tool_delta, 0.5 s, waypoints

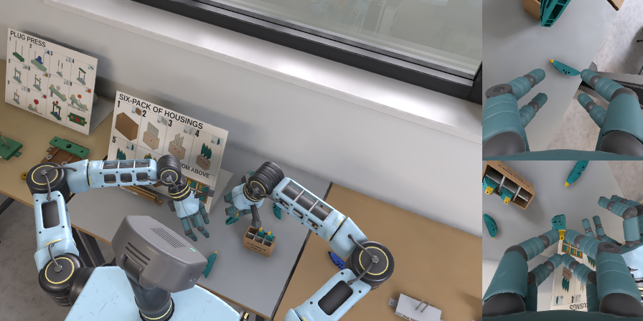R 7 1070 720, -32 91 24, -92 -25 -30, 3, tips 18 -10 130, 19 9 131, -19 4 131, -19 -7 131. L -97 1152 700, 35 89 -27, 6 -31 -95, 43, tips 19 30 131, 19 -29 131, -19 -29 131, -19 29 131. Base. Camera 1290, 2 77 64, 100 -2 0

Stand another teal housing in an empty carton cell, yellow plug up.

R479437503538525574497t500507497i500487494m500487494r500511495 L492521565539485404501t500500500i500500500m500499500r500500500 B500500500
